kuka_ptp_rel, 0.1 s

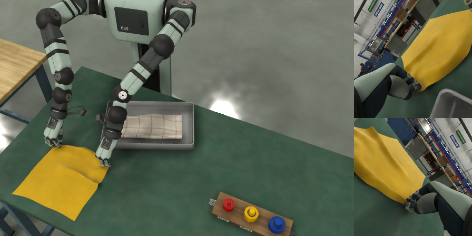R joints 112 9 37 74 38 8 -10, 670 -148 14, 9 -2 -100, 98 -18 9, 0, tips 13 31 106, 18 43 106, 3 42 106, -11 42 103. L joints 105 0 37 54 26 -5 -28, 705 55 13, 9 -2 -100, -98 19 -9, 0, tips 11 -41 98, 16 -31 101, 4 -38 105, -11 -38 103. Torso joints 652. Base. Camera 1354 482 1159, -62 -14 -77, -23 97 0

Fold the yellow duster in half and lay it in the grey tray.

R: PTP_REL {A1 -0.01, A2 -0.26, A3 0.01, A4 -0.37, A5 0.31, A6 -0.55, A7 -0.11}
R: GRIP(0.5)
R: SET_thumb({thumb_x 1.0, thumb_y 5.7, thumb_z -3.8})
R: SET_index({index_x -0.8, index_y -3.0, index_z -2.0})
R: SET_middle({middle_x -0.1, middle_y 0.0, middle_z -1.4})
L: PTP_REL {A1 0.12, A2 0.11, A3 0.13, A4 0.13, A5 0.15, A6 -0.45, A7 0.07}
